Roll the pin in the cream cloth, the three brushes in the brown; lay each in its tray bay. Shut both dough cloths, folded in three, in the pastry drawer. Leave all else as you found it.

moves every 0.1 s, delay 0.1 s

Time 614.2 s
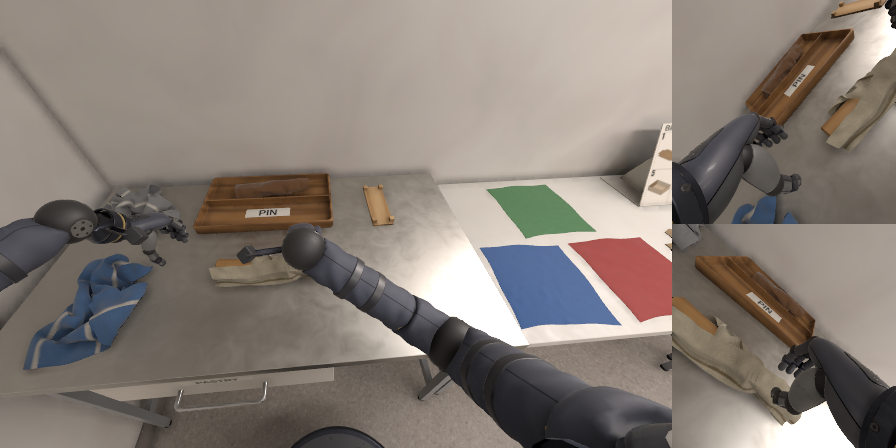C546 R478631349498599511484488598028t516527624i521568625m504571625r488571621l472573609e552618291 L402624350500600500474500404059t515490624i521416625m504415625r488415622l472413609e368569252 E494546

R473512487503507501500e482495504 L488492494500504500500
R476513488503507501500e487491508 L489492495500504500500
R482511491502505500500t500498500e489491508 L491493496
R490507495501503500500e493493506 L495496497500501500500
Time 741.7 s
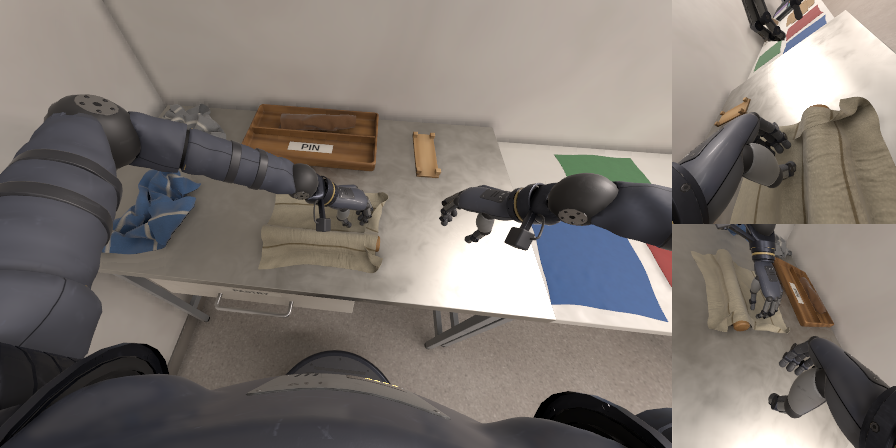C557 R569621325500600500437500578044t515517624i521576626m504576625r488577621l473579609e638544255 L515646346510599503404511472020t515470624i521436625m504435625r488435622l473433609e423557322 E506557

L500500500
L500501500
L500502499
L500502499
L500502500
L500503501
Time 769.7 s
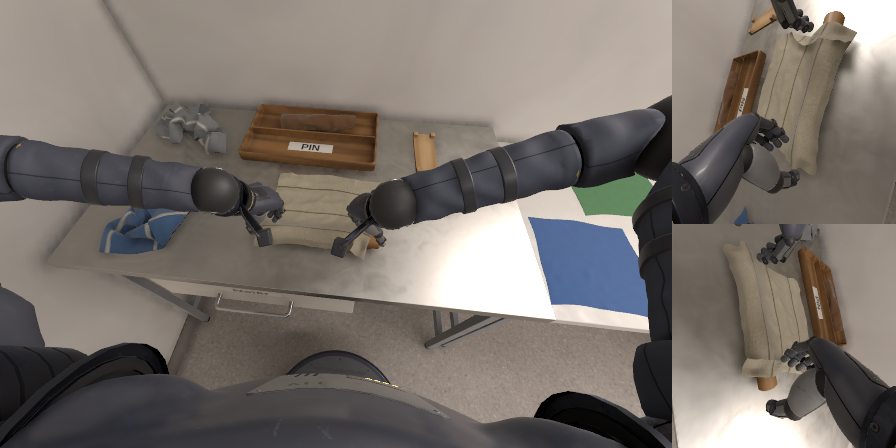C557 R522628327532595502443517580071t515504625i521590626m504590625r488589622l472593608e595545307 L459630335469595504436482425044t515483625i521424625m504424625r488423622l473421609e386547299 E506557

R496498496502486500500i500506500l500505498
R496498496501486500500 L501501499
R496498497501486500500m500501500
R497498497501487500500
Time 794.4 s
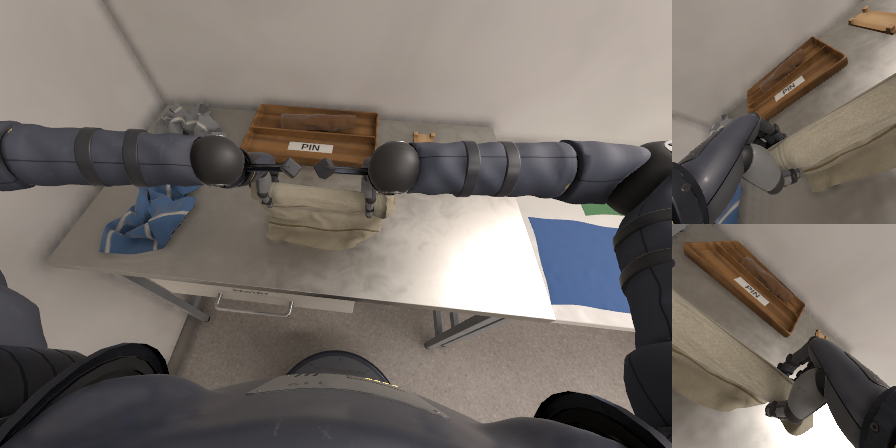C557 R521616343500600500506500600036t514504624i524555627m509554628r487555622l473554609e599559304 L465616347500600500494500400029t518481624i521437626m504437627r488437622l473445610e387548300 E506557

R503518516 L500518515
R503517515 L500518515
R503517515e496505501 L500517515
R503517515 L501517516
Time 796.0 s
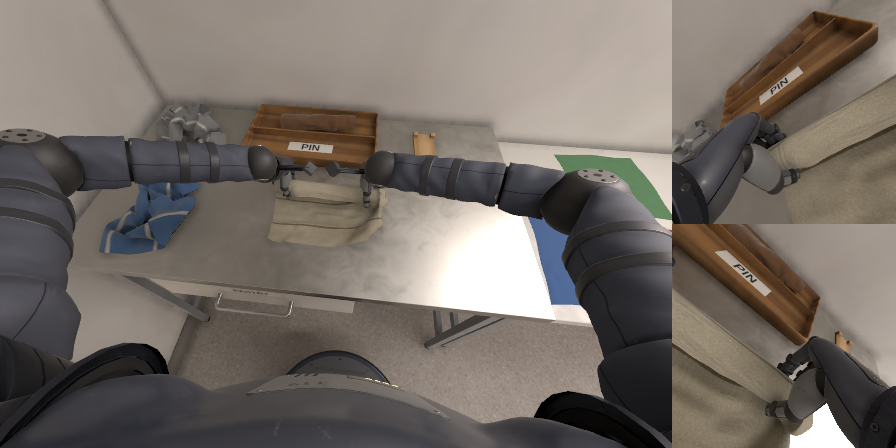C557 R524645372500600499506501600036t514504624i524555627m509554628r487555622l473554609e589573306 L468645376500600500494500400029t517481624i521437626m504437627r488437622l473445610e403562312 E506557

R503502513 L501502513
hold
R501499502 L499499502
hold
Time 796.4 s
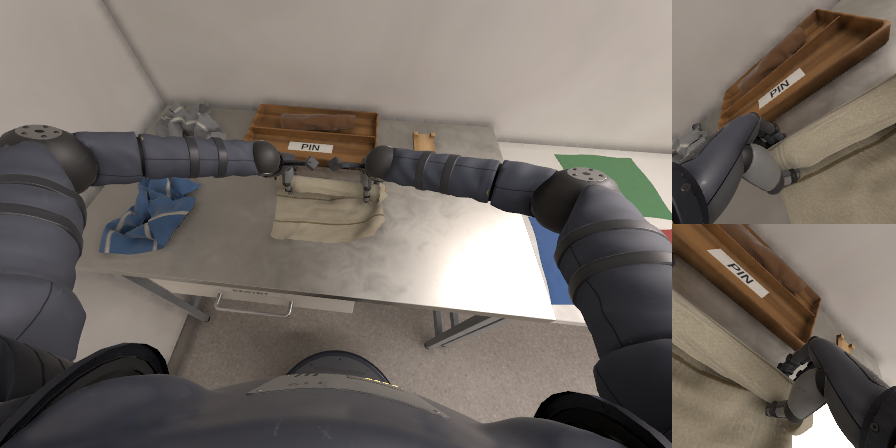C557 R524646377500600500506500600036t514504624i524555627m509554628r487555622l473554609e586573307 L468646380500600500494500400029t517481624i521437626m504437627r488437622l473445610e407562314 E506557

hold
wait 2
R502500500 L499501500
R502500500500501499500 L499502500500501500500
R502500501
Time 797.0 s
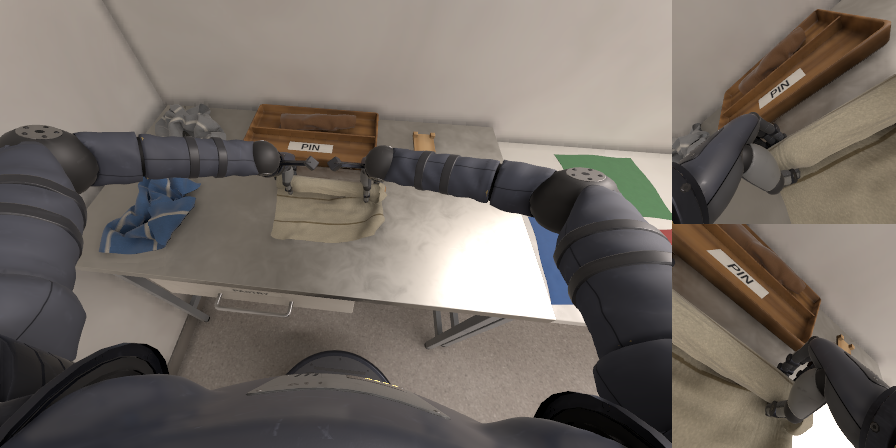C557 R524646377500600500506500600036t514504624i524555627m509554628r487555622l473554609e586573307 L468646381500600500494500400029t517481624i521437626m504437627r488437622l473445610e407562314 E506557

R502500501
hold
hold
hold
Rt503543492i495481492m496488494r500498499l499503501 Lt500470492i499516494m500511495r500502499l499498501
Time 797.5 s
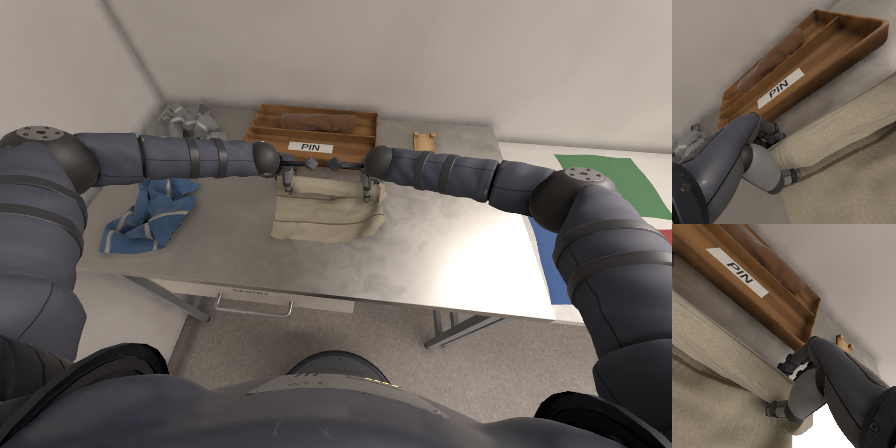C557 R524646377501600500506500600036t514504624i524555627m509554628r487555622l473554609e585573307 L468647381500600500493500400029t518481624i521437626m504437627r488437622l473445610e407563314 E506557

Rt502528498i498498499m496502498r500511501l497514503 Lt498486498i500501499m500496499r499491500l498488502
Rt501509500i501523500m498523499r499523501l499523503 Lt497505501i500488500m500480500r500480500l499478502
Rt502501500i502530499m499530497r501525500l499528500 Lt497513500i500483500m500477498l502475500
Rt501495500i500523497m498527497l501519498 Lt498517500i499479498m500481498r500487500l502481498
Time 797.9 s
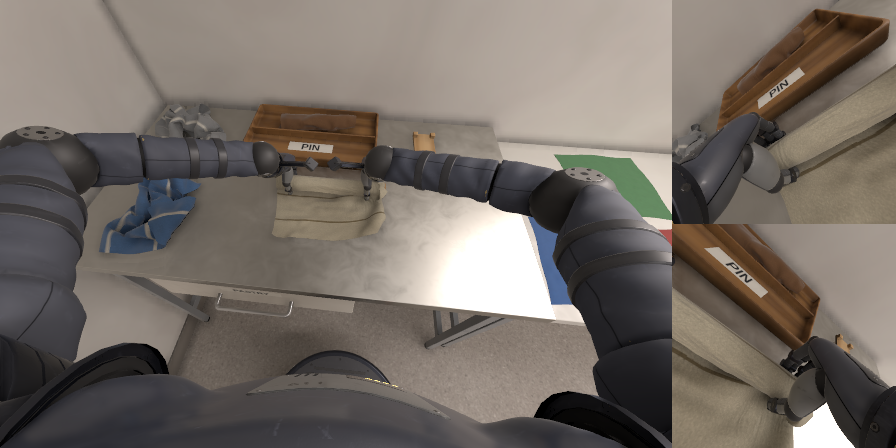C557 R525646377501600500507500600041t515513624i521568628m506568628r487571623l471572612e585573307 L468647381500600500493500400040t516481625i521428626m504425627r487423622l471428612e407563314 E506557

Ri500514497m498515497r501510499l502512497 Lt499511499m500492498r500492500l502488497
Ri501504499m499504499r500507499l501506498 Lt500503500i500494500
Rl501503499 Ll500496499
Ll499496499
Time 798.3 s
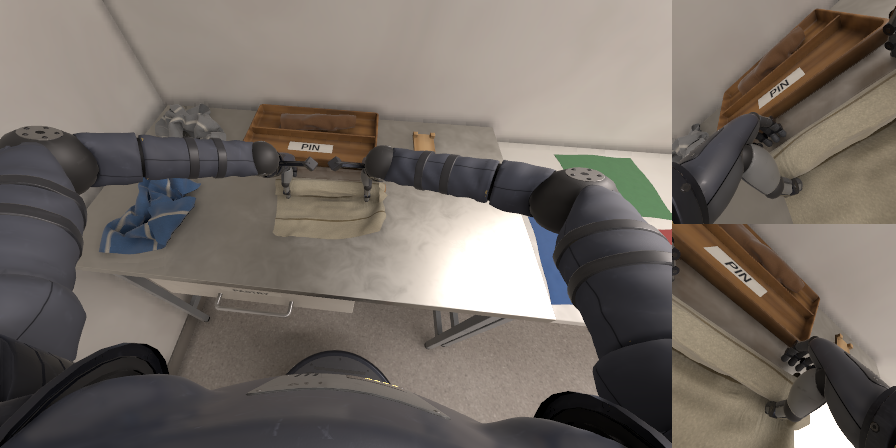C557 R525647377501600500507500600067t515506624i521588625m504588625r488586622l472589609e586573307 L468647381500600500493500400068t514495624i521411625m504412625r488413622l474415610e406563314 E506557

Rt500501500 Li500501500l499495499
hold
L500500500
hold
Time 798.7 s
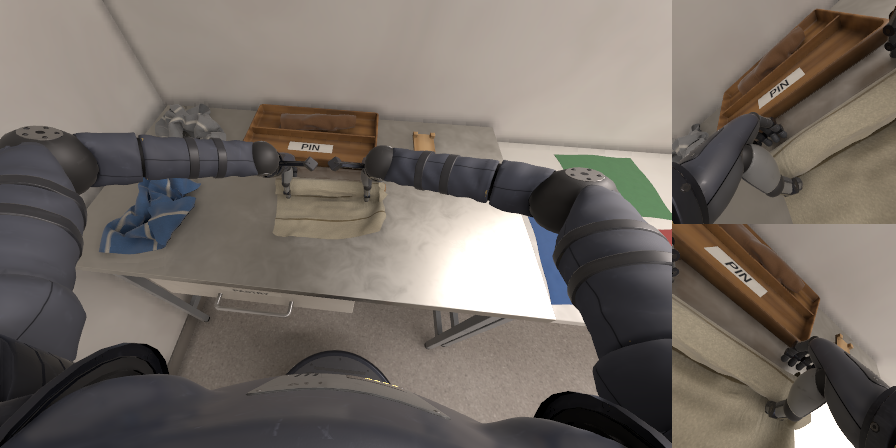C557 R525647377501600500507500600066t515506624i521587625m504588625r488588622l473589609e585573307 L468647381500600500493500400066t515494625i521413626m504412625r488412622l473410609e407563314 E506557

hold
R499492500 L501492500
R499483500 L501483500
R500474500500500501500 L500474500
R500471498500499501500e507483502 L500471499
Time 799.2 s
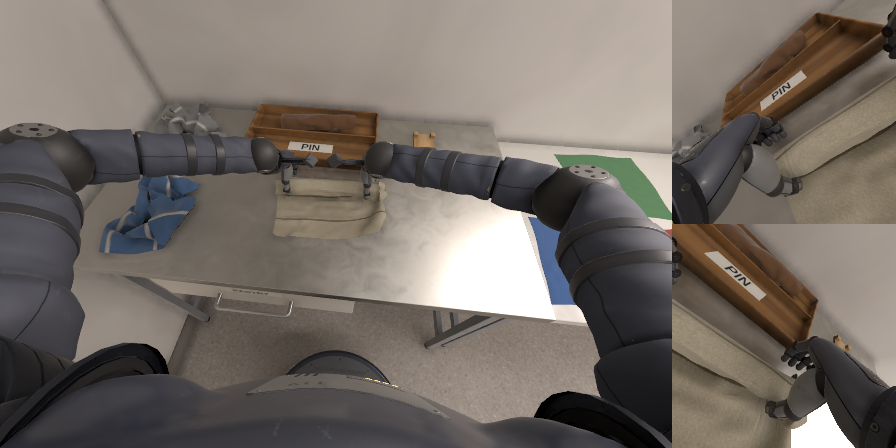C557 R524643377501600500507500600066t515506624i521587625m504588625r488588622l473589609e586572307 L468643381500600500493500400066t515494625i521413626m504412625r488412622l473410609e406561314 E506557

R500472498500497499500 L500472499501500500500
R502476497499495497500 L499476498502502500500
R505479493498492497500 L497479496504503500500e489488494
R510480488497490496500 L495479495505504499500
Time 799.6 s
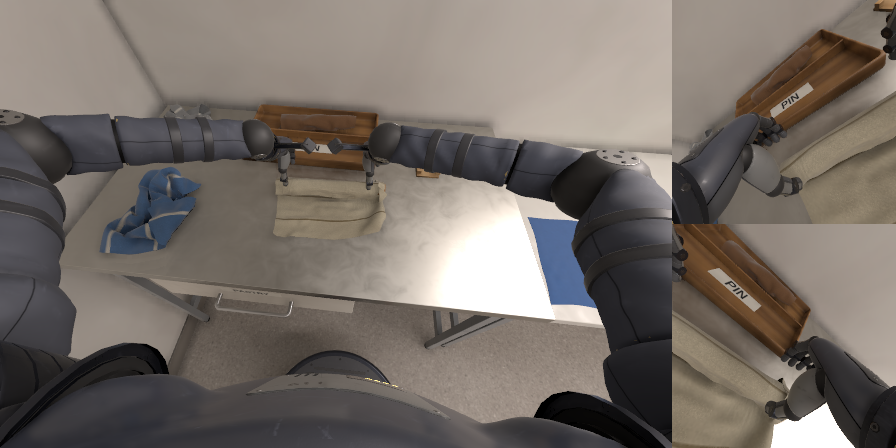C557 R525632376502600499503501600066t515506624i521587625m504588625r488588622l473589609e589565308 L468632381500600502492502400066t515494625i521413626m504412625r488412622l473410609e402556313 E506557

R516482482497490495500 L494481493505504499500
R519483478498490495500 L492484491505504499500
R523486474498490495500 L489487489505504499500
R525489472497491496500e528487484 L488489489505504499500
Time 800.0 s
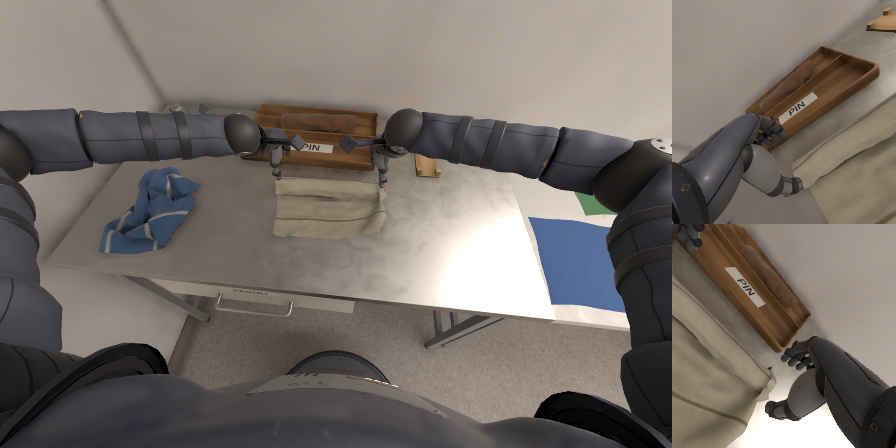C557 R531623369509600497488504599066t515506624i521587625m504588625r488588622l473589609e598559304 L465623378502599510486510401066t515494625i521413626m504412625r488412622l473410609e396552308 E506557

R522493476497493497500e524488485 L490492491505503500500
R517496482498494497500 L493496494503502500500
R509499491 L496499497501501500500
R503500498
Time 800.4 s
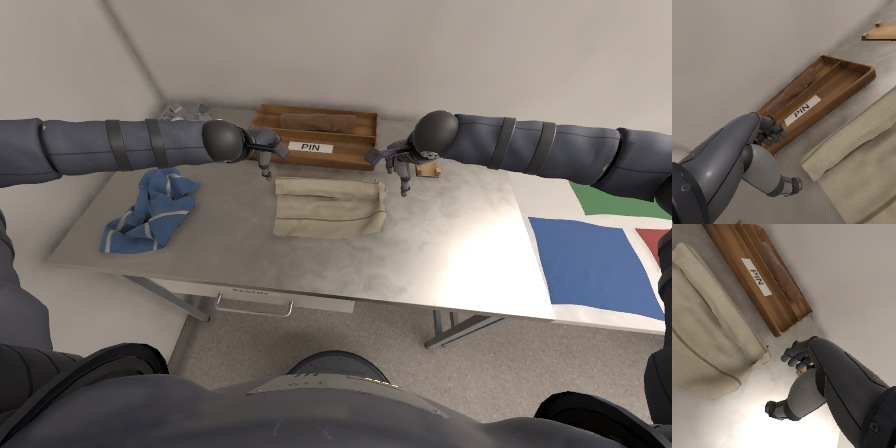C557 R541619359515599495476508597066t515506624i521587625m504588625r488588622l473589609e609554298 L461619374503599516482517403066t515494625i521413626m504412625r488412622l473410609e389551303 E506557

hold
hold
hold
Lt517493501i501491499m500496501r500499500
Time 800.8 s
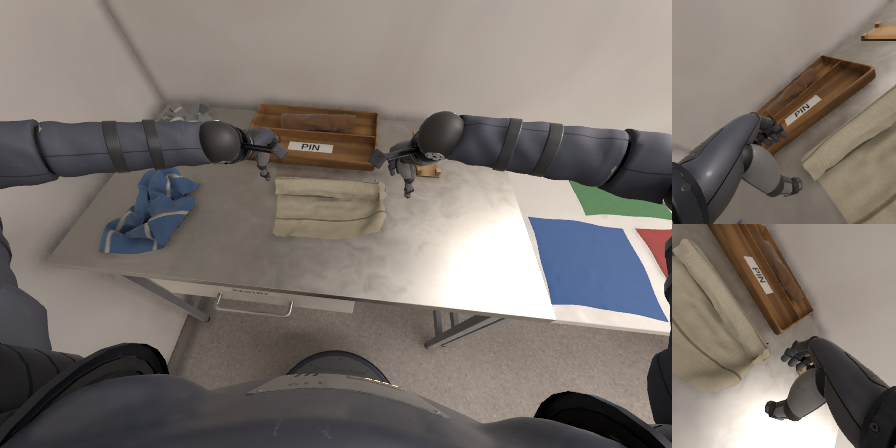C557 R542619358515599495476509597066t515506624i521587625m504588625r488588622l473589609e610554297 L461619374503599517482517403066t515494625i521413626m504412625r488412622l473410609e389551302 E506557

Lt544468494i502477495m500481502r499489499l499497499
Lt555444477i504460484m500456494r498472496l495487494
Lt537427460i505457476m500450485r496454483l490476486
Lt499430455i503473482m501462481r496461481l489473479
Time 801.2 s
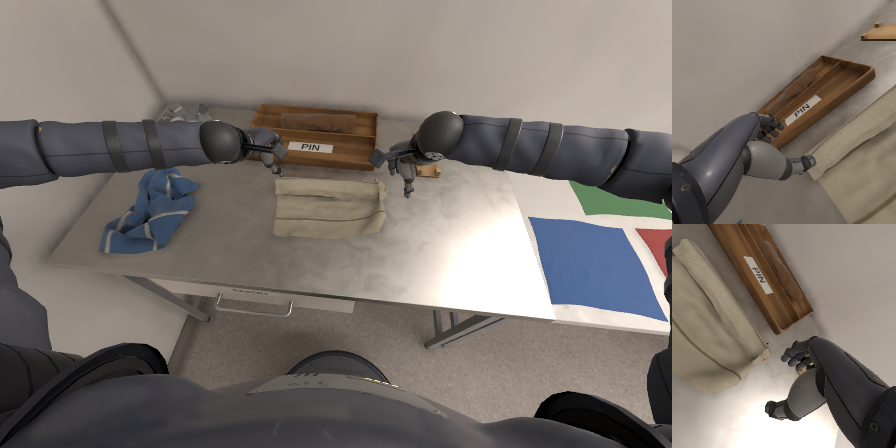C557 R542619358515599495476509597066t515506624i521587625m504588625r488588622l473589609e610554297 L461619374503599517482517403062t558467619i523389620m504391627r487400621l471406607e389551302 E506557

Lt485455470i501488490m501483488r497478486l493482485
Lt483480488i501493493m500490491r499490491
Lt490494497m500492493r499494494l499496495
Lm500494494r500495495
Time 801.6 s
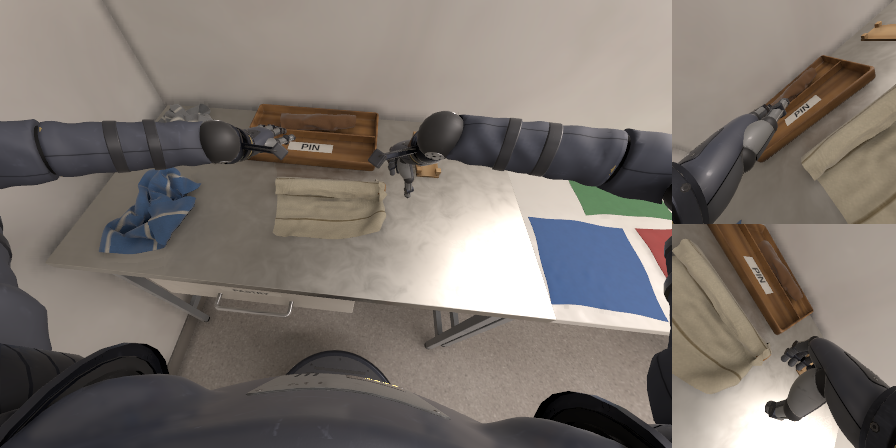C557 R542619358515599495476509597066t515506624i521587625m504588625r488588622l473589609e610554297 L461619374503599517482517403027t561399575i526360601m504353608r483361603l461379588e389551302 E506557

Rt516506501i500510499m500504501r500501500
Rt543531494i502527493m500516500r499511499l499503499 Lt499500500i500500499
Rt554556478i504544482m500544493r498528496l495513495 Lm500501500
Rt537573460i504539479m500553483r496546483l490524486 Lt501500500m500501500
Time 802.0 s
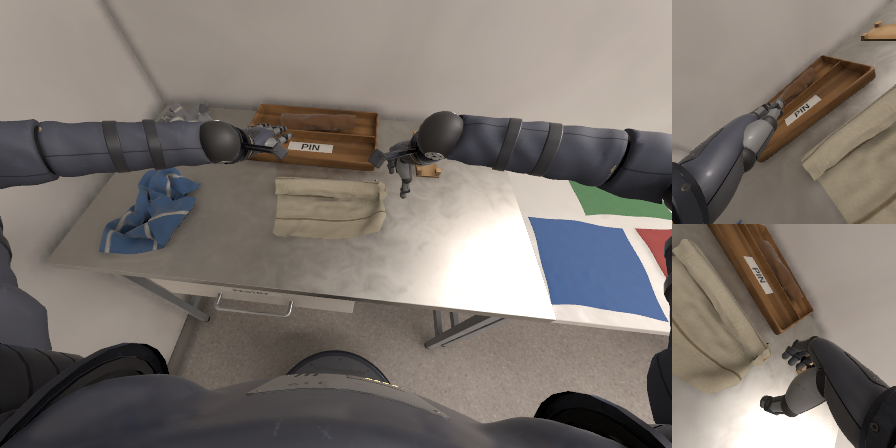C557 R542619358515599495476509597067t534514625i522599624m504593626r487591622l473590609e610554297 L461619374503599517482517403028t555396574i527357597m504349606r483356598l460377585e389551302 E506557

Rt501570454i503526481m501541481r496539482l489527480 Lm500497495
Rt483546468i502513488l493518484
Ri501507493m500510490r499510491
Rt492506497i501504496r499507493
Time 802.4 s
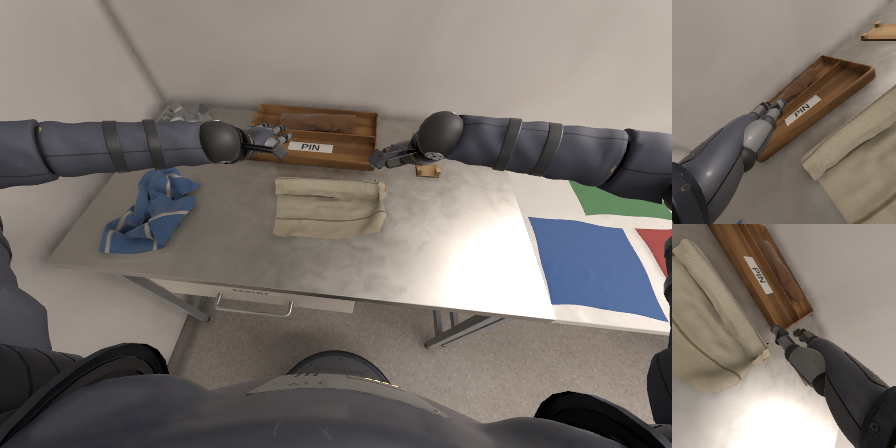C557 R542619358515599495476509597031t565597577i526640601m505647608r483638605l462616593e610554297 L461619374503599517482517403028t556396574i527357597m504351607r483356598l460377585e389551302 E506557

R499500500t496502500l499504496
R496501504503501501500i500500499 L502501501502500499500
R492502509506502502500t498500501i500500499m500501499 L504502503504499499500m500501500
R487504514508504503500i500500499l499502497 L506505505505498499500m500497496
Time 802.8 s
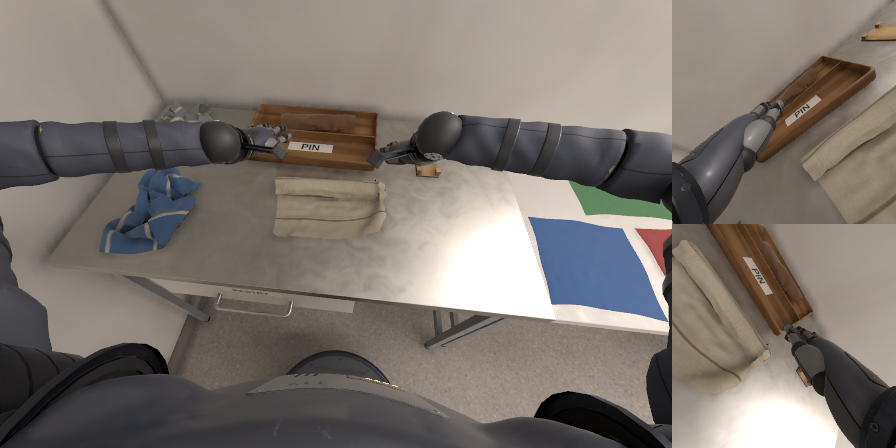C557 R541620359515599497477507597029t556604574i527644597m504653602r482645598l461620589e609554298 L461620374503598518482518403028t556396574i527357597m504350606r483356598l460377585e388552302 E506557

R484507518511505503500l499502497 L508507506506498499500m500496495
R483510518512505503500t500500499 L508510507507498499500
R484511517512505504500i500500501 L508512507507498499500
R486513516513505504500 L507513506507498499500
